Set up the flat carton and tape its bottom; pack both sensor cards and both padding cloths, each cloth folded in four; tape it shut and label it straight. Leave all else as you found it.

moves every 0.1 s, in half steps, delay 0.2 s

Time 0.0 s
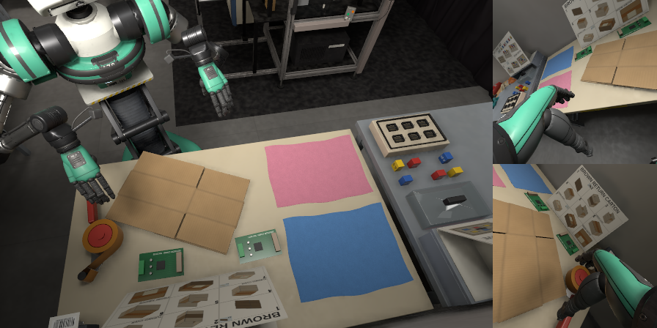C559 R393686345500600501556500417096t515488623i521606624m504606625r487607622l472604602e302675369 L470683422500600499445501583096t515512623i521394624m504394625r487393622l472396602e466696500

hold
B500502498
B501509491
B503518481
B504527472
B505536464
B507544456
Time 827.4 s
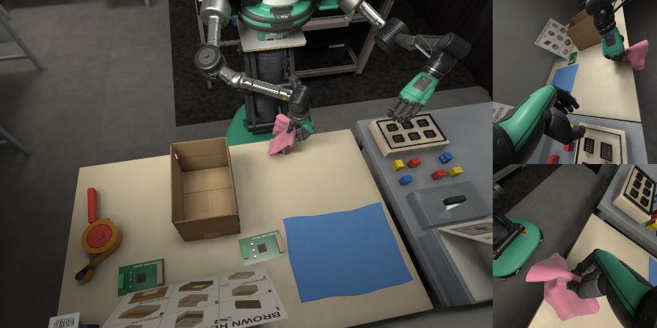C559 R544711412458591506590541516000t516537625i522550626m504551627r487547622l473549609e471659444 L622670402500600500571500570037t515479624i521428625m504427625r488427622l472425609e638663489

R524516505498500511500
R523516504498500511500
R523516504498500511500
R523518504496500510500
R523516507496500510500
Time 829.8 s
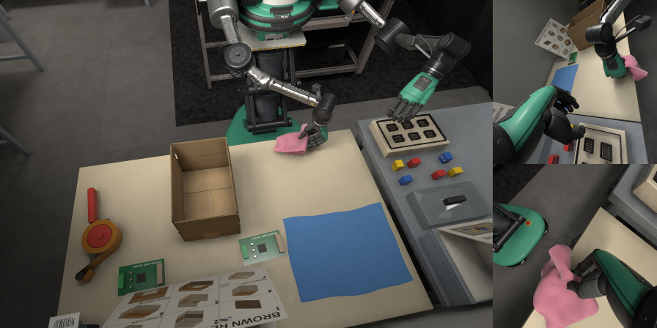C559 R557721412443582500581556518000t516537625i522550626m504551627r487547622l473549609e494659446 L622671402500600500571500570037t515479624i521428625m504427625r488427622l472425609e638663489

R501500490501494496500
R501500490500492494500
R501500490500492494500
R501502490501494496500
R502502489501494496500
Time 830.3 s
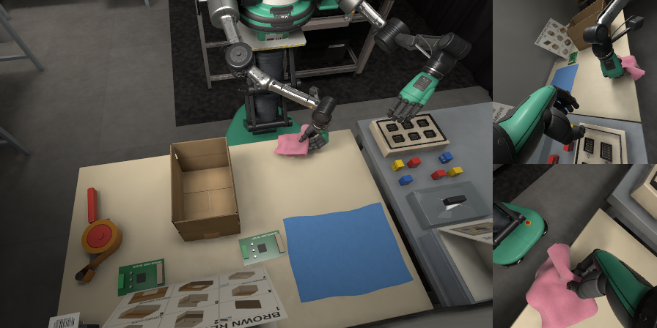C559 R557721409446584497582553524000t516537625i522550626m504551627r487547622l473549609e495658446 L622671402500600500571500570037t515479624i521428625m504427625r488427622l472425609e638663489

R502500489501492496500
R499500489501492496500
R501500490500492497500
R501500490501492498500
R501498490503492497500e510488498
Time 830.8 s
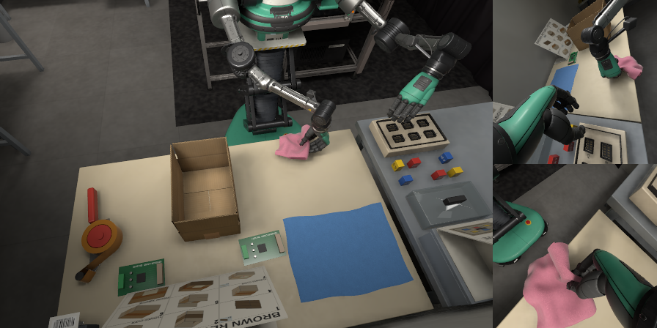C559 R558722405450586495582549529000t516537625i522550626m504551627r487547622l473549609e496658446 L622671402500600500571500570037t515479624i521428625m504427625r488427622l472425609e638663489

R499500489501492496500e505488497
R498500487501492496500e504490498
R499500489501492496500e510492501
R496500489500492497500e510492498
R499498489500492497500
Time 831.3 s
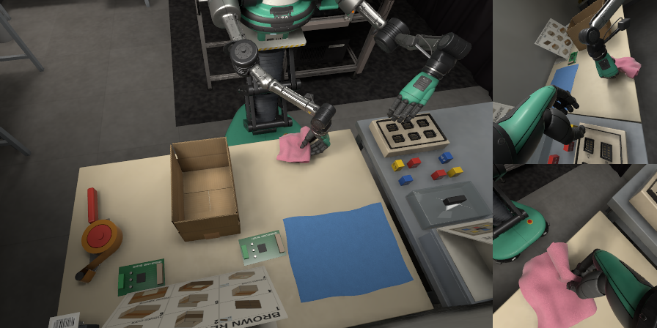C559 R558722402453588493581546536000t516537625i522550626m504551627r487547622l473549609e499656446 L622671402500600500571500570037t515479624i521428625m504427625r488427622l472425609e638663489

R499500492503492497500
R498500493503494497500
R497500495501496498500
R500498497
hold
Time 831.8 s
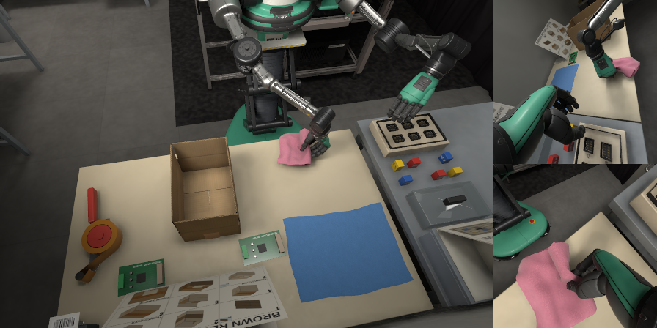C559 R557722400456589491580544541000t516537625i522550626m504551627r487547622l473549609e501654447 L622671402500600500571500570037t515479624i521428625m504427625r488427622l472425609e638663489

hold
hold
hold
R499498502 L489500506498504499500
R499494502500504500500 L478502516494508498500t500501500i500499500r500499500l500499500
R497492503500506500500 L468506525493510496500
